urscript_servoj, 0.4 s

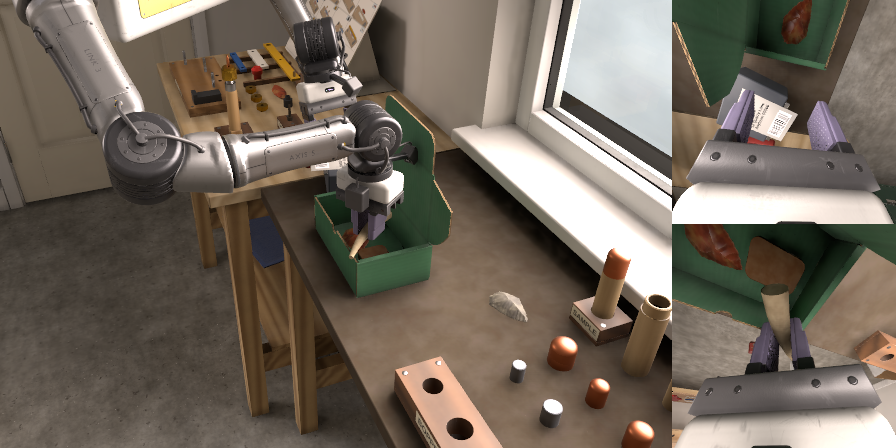R joints 53 24 -68 85 56 -91 -33, 542 -112 118, 0 0 -100, 100 -5 0, 18. L joints 20 17 -47 127 20 -110 20, 375 53 169, 28 -13 -95, -60 -79 -7, 65. Torso joints 410. Base. Camera 952 -883 738, -43 70 -58, 86 52 -1
servoj([0.9239, 0.4184, -1.1955, 1.4797, 0.9803, -1.5842, -0.5745]) # right
rq_move(207) # right
servoj([0.3453, 0.2921, -0.8247, 2.2136, 0.3469, -1.9173, 0.3452]) # left
rq_move(78) # left
set_torso([0.410])
set_base([0.000, 0.000, 0.0000])

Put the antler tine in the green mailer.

servoj([0.9704, 0.3662, -1.3158, 1.5282, 1.0116, -1.5587, -1.0569]) # right
rq_move(229) # right
set_base([0.000, 0.000, 0.0006])
